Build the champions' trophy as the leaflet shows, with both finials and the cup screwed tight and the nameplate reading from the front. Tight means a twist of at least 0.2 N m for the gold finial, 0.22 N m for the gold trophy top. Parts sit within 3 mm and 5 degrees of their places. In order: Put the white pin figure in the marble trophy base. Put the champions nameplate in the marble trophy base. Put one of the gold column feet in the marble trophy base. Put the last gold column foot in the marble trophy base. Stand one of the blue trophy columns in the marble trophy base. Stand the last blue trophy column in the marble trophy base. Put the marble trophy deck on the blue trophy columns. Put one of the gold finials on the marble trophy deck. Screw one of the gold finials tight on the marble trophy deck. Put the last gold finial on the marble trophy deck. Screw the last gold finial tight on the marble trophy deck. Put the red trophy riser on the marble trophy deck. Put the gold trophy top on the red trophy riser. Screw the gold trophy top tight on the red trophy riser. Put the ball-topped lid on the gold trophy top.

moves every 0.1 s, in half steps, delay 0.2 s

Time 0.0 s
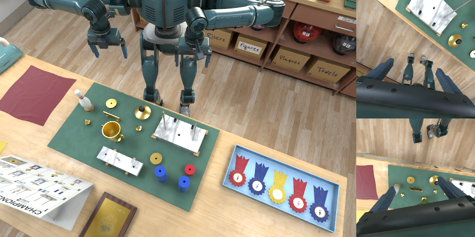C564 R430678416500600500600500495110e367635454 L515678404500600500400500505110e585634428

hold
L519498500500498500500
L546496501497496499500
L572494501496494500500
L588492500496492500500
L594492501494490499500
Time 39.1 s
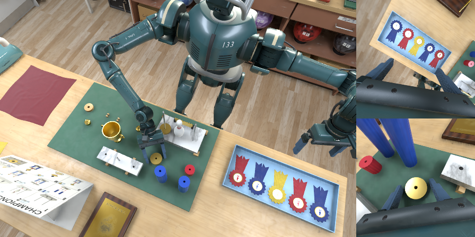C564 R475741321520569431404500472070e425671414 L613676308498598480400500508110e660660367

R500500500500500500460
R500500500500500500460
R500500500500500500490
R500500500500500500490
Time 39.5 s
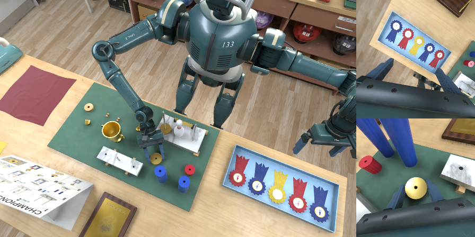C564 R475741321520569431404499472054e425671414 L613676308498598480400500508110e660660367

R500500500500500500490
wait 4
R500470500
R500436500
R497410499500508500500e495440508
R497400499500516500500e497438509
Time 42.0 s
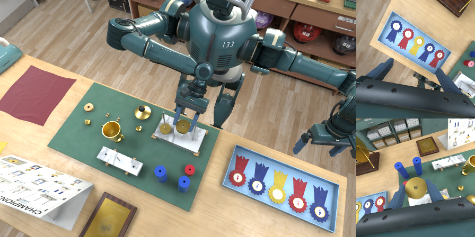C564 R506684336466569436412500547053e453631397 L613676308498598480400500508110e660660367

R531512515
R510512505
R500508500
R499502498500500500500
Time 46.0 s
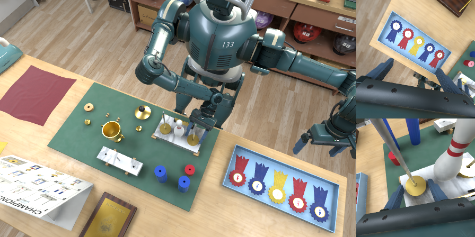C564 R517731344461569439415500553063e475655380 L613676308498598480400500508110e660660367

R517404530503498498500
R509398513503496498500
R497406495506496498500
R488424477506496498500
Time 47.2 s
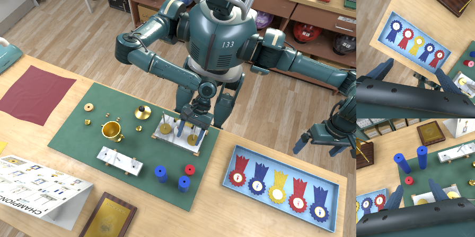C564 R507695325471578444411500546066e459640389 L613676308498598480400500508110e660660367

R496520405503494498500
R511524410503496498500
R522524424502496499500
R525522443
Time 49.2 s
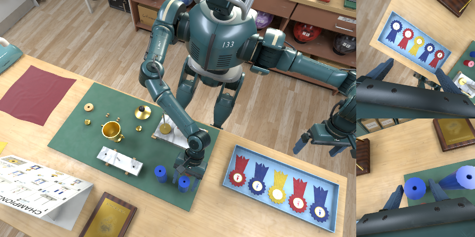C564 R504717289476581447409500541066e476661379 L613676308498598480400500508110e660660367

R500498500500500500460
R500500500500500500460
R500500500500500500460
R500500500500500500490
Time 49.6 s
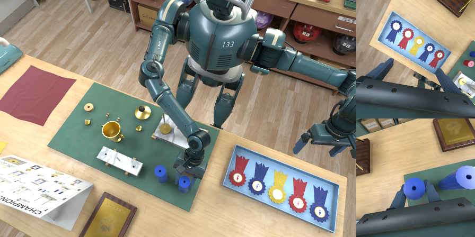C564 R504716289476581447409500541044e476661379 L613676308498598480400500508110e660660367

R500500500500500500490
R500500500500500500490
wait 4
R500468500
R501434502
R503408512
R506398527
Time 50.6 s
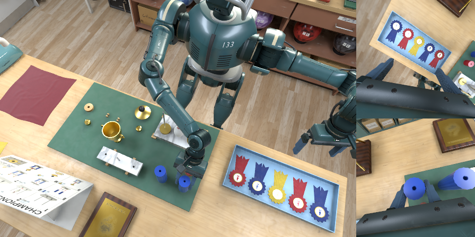C564 R504712289476581447409500541044e476660379 L613676308498598480400500508110e660660367

R507394541
R510400553
R512404559
R511406562
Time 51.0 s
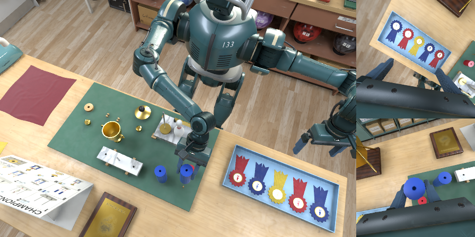C564 R505690295476581447409500541044e473648382 L613676308498598480400500508110e660660367

R513410568e484438530
R516416573
R518428583
R518446591503500501500
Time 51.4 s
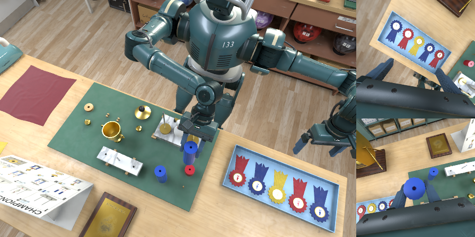C564 R509670309476581447409500541044e468635388 L613676308498598480400500508110e660660367

R520468597
R521484598
R517500585
R512510563
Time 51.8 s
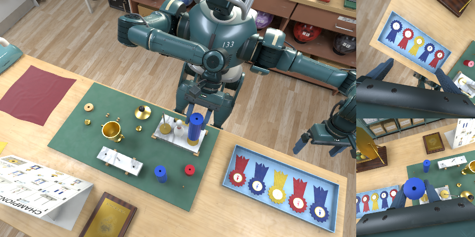C564 R513660329476581447409500541044e463625395 L613676308498598480400500508110e660660367

R508514535
R503514512
hold
hold
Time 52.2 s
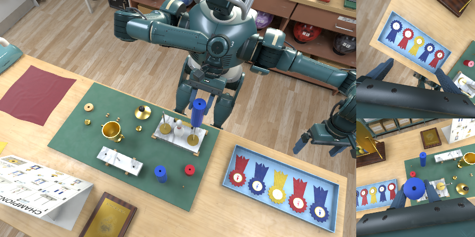C564 R516661341476581447409500541044e461623398 L613676308498598480400500508110e660660367

hold
R499506498
R499512498
R500516500
R500514500
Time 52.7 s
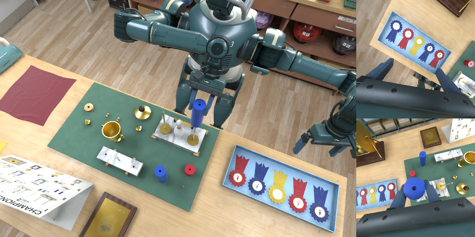C564 R516662340476582447409500541044e460623397 L613676308498598480400500508110e660660367

R500514500
R500514500
R500514500
R500512500
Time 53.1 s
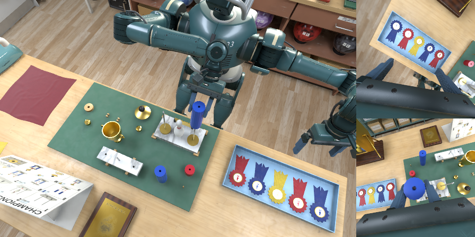C564 R516666340476582447409500541044e460625397 L613676308498598480400500508110e660660367

hold
R500502500
hold
hold
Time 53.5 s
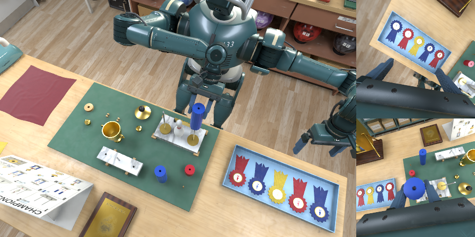C564 R516668340476582447409500541044e460626396 L613676308498598480400500508110e660660367

R500526500
R500556500
R500576500
R500582500
R501584502
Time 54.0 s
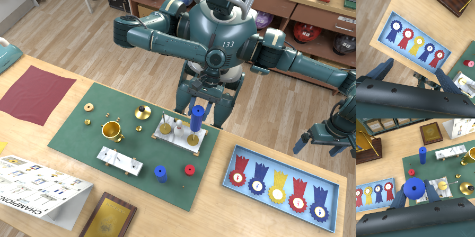C564 R516674340476581447409500541044e459628395 L613676308498598480400500508110e660660367

R501584502e504530483
R500582500
R500576500
R500558500
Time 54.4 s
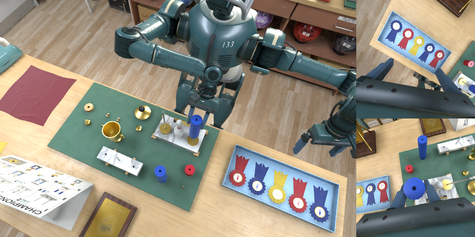C564 R516693340476582447409500541044e459635391 L613676308498598480400500508110e660660367

R500540500
R500522500
R500510500500500500512
hold
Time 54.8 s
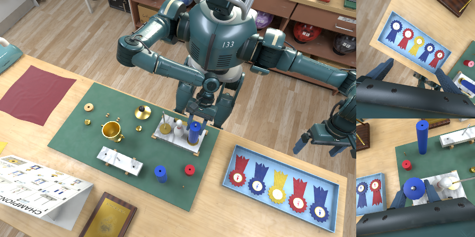C564 R516705340476582447409500541044e460642388 L613676308498598480400500508110e660660367

hold
hold
hold
hold
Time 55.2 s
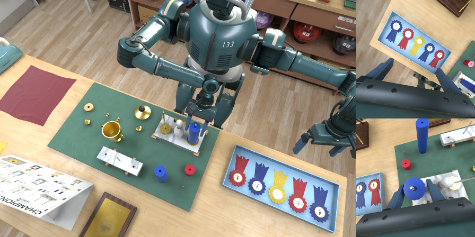C564 R516707340476582447409500541056e460642388 L613676308498598480400500508110e660660367

R506474517
R513448532
R515436533
R508442523
R493460490503500501500
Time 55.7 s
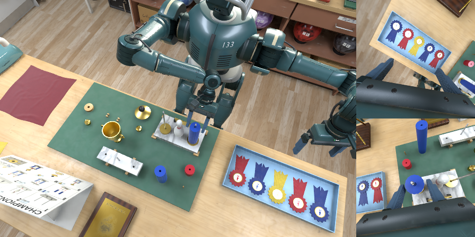C564 R517703342476582447409500541056e460639389 L613676308498598480400500508110e660660367

R480478454504500500510
R468498421509500496500
R459514400513500494500e491524494
R455522393516500492500e500530488
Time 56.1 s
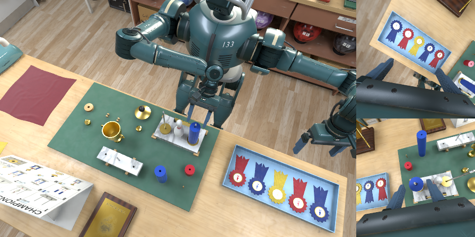C564 R516692342476582449409499541057e459636391 L613676308498598480400500508110e660660367

R454522396516500492500e507542481
R450524404516500492500e511542481
R440524415515500493500
R426522429513500494500
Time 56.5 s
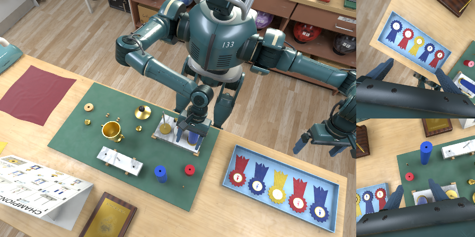C564 R506696320481589459409499541066e459643388 L613676308498598480400500508110e660660367

R416522445511500495500
R421518463508500495500
R438512481505500497500
R464506492
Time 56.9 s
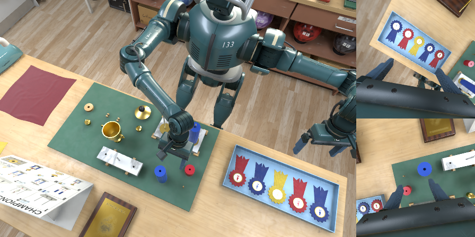C564 R491701305485594469409499541066e460650385 L613676308498598480400500508110e660660367

hold
hold
hold
R498520494
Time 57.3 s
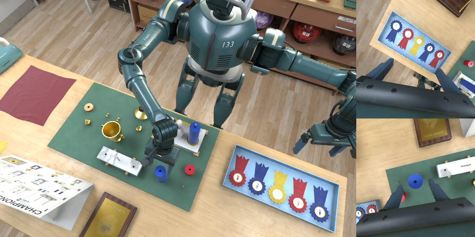C564 R482703303487595472409500541066e458652386 L613676308498598480400500508110e660660367

R496540491
R496552491
R496552491
R497544492
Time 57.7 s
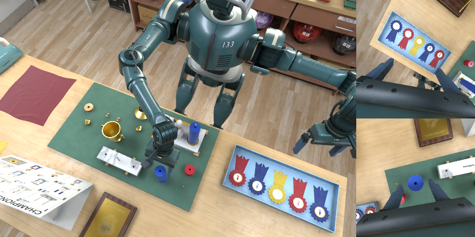C564 R482707302486595471409499541066e459655385 L613676308498598480400500508110e660660367

R498532494
R498518497
hold
hold
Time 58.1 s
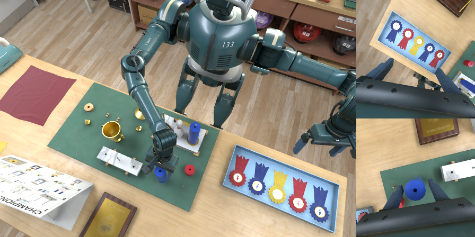C564 R481716300486595471409499541066e460660384 L613676308498598480400500508110e660660367

R500498500500500500460
R500498500500500500460
R500500500500500500460
R500500500500500500460
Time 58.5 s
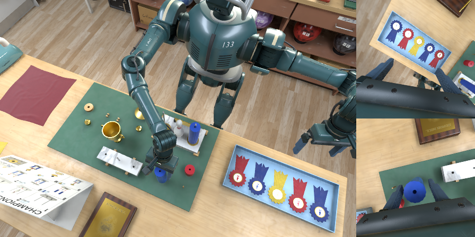C564 R481717300486595471409499541065e460660384 L613676308498598480400500508110e660660367

R500500500500500500460
R500500500500500500490
R500500500500500500490
R500500500500500500490
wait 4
R500466500
R501432502
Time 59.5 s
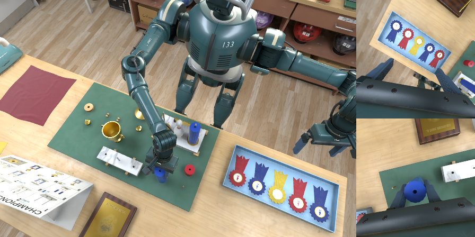C564 R481717300486595471409499541044e460660384 L613676308498598480400500508110e660660367

R501406513
R501396531
R502394547
R502398558
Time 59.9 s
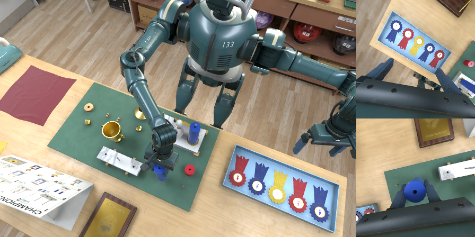C564 R481705301486595471409499541044e459654385 L613676308498598480400500508110e660660367

R501404564
R501406568
R503410574
R503418579503500501500
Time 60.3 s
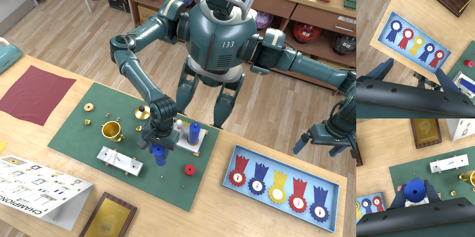C564 R482683313486595471409500541044e452642392 L613676308498598480400500508110e660660367

R503432589
R504446598
R504468605e458474556
R504486605
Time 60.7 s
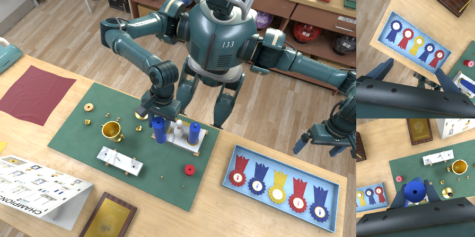C564 R483665330486595471409499541044e445632401 L613676308498598480400500508110e660660367

R503500589
R502510565
R501514535
R501512513
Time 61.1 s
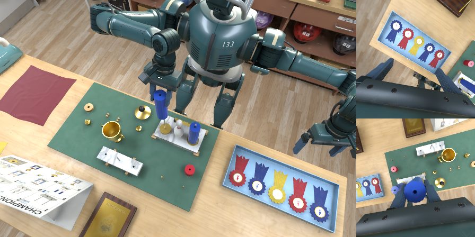C564 R484661351486595471409499541044e437629413 L613676308498598480400500508110e660660367

R501508502
hold
hold
hold
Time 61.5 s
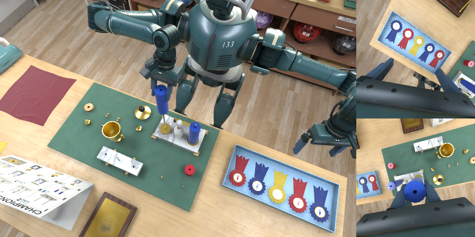C564 R484663356486595472409499541044e435629415 L613676308498598480400500508110e660660367

R500506500498498501500
R500512500
R500514500
R500514500
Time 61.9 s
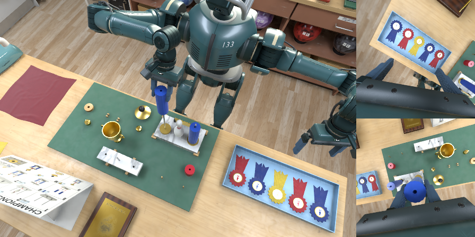C564 R484664356486595471409499541044e435630415 L613676308498598480400500508110e660660367

R500514500
R500514500
R500512500
R500512500
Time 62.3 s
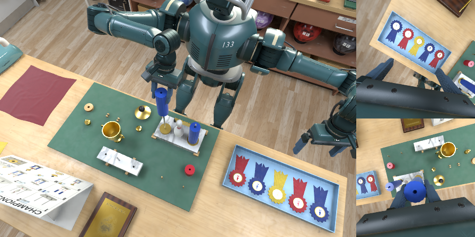C564 R484667356486595471409499541044e434631415 L613676308498598480400500508110e660660367

R500508500
hold
hold
R500526500
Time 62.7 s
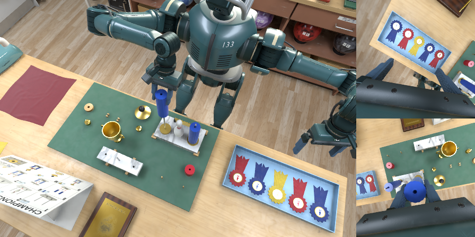C564 R484669356486595471409499541044e433632415 L613676308498598480400500508110e660660367

R500556500
R500574500
R500582500
R500586500e491530494
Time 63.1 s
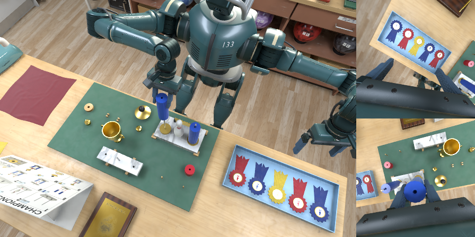C564 R484677355486595471409499541044e432635414 L613676308498598480400500508110e660660367

R500584500e491532494
R500580500e492536491
R500576500e493536490
R500560500e496526493
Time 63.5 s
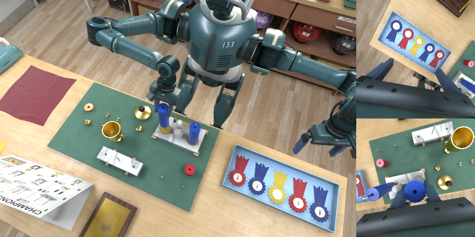C564 R484696356486595471409499541044e430642412 L613676308498598480400500508110e660660367

R500540500
R500522500
R500510500500500500512
hold
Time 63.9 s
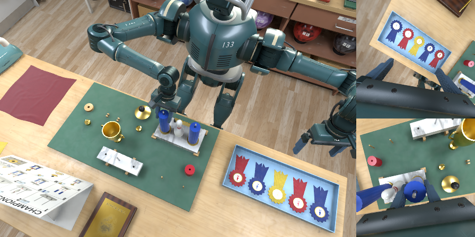C564 R484707356486595471409499540044e429648411 L613676308498598480400500508110e660660367

hold
hold
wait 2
R503470508
R506442517
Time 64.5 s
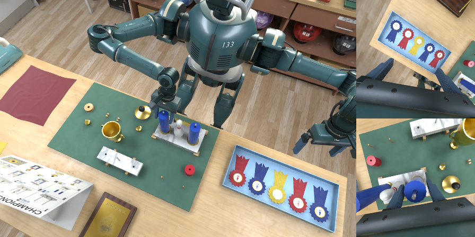C564 R484708356486595471409499540056e429649410 L613676308498598480400500508110e660660367

R505436516
R499448503500498500500
R485476474503488498500
R471506445506474498528
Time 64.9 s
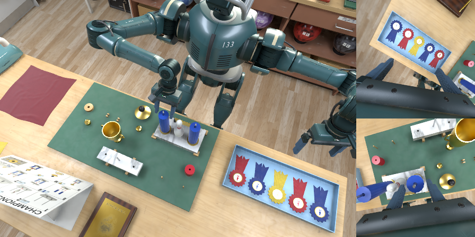C564 R485698358486595471409499540056e429644412 L613676308498598480400500508110e660660367

R460530428509460499500
R457542423511448498500
R457546426511440498500
R453544431512436500500
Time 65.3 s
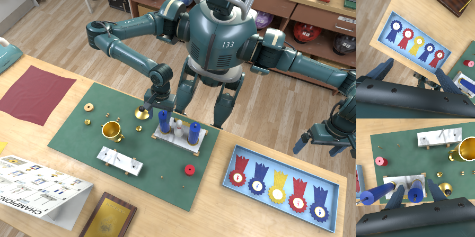C564 R481697350491596472404499528061e428647412 L613676308498598480400500508110e660660367

R444540439512434504500
R435536444512432504500
R428532451510432505500
R421528458510432508500
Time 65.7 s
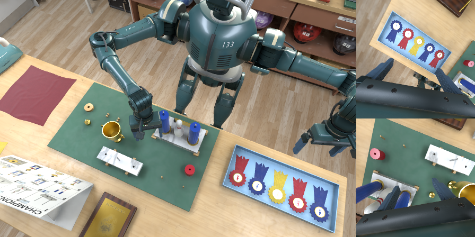C564 R469707334503598482403499477084e430656407 L613676308498598480400500508110e660660367

R415526464511434510500
R413528468509436511500
R418538472507444510500
R428548477504452509500
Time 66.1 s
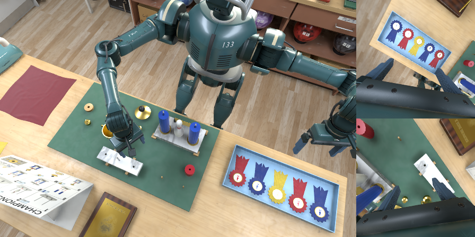C564 R451713325505600494426500433084e435660401 L613676308498598480400500508110e660660367

R451554484503464508500
R473550491502474506500
R490532495
hold
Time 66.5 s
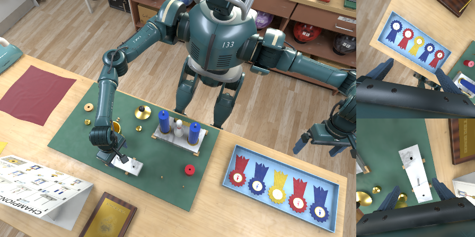C564 R437723320500600500454500411084e441665395 L613676308498598480400500508110e660660367

hold
hold
R497524499500500500500
R497550499
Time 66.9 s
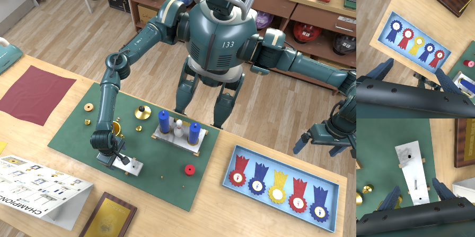C564 R435727320499600500459499409084e443667394 L613676308498598480400500508110e660660367

R500556500
R500542500
R500524500
hold
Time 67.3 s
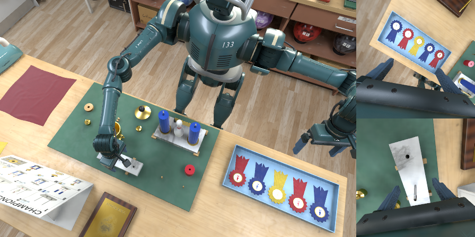C564 R435736320499600500459500409084e444671393 L613676308498598480400500508110e660660367

hold
R500500500500500500460
R500500500500500500460
R500500500500500500460
R500500500500500500460
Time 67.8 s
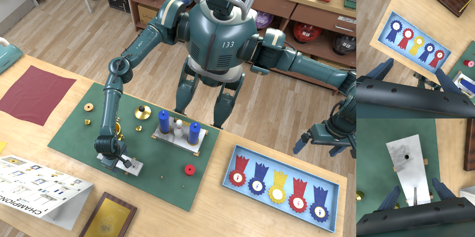C564 R435738320499600500459500409082e444673393 L613676308498598480400500508110e660660367

R500500500500500500460
R500500500500500500460
R500500500500500500490
R500500500500500500490
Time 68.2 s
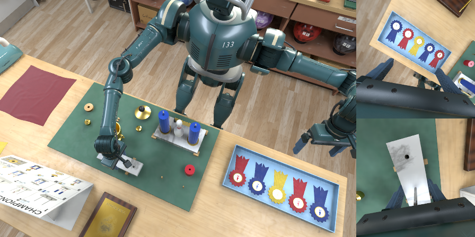C564 R435738320499600500459500409058e444673393 L613676308498598480400500508110e660660367

R500500500500500500490
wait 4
R500468500
R500432500
R499398498
R501384502
R502378499
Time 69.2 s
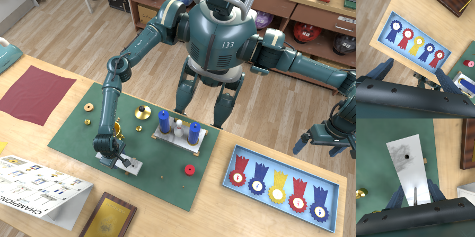C564 R435732319499600500459500409058e443670394 L613676308498598480400500508110e659660367

R503382501
R507392503
R513402506
R528418513
